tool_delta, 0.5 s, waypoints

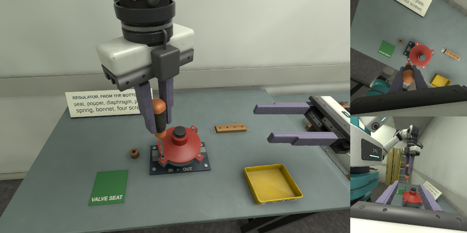R 201 249 224, -100 0 0, 0 0 100, 71. L -34 236 215, 0 100 -1, 76 0 65, 29. Base. Head 0 46. Camera 489, 0 72 70, 100 0 0

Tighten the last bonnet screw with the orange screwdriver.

R500500500500500500500 L499501508500501441471 E499500
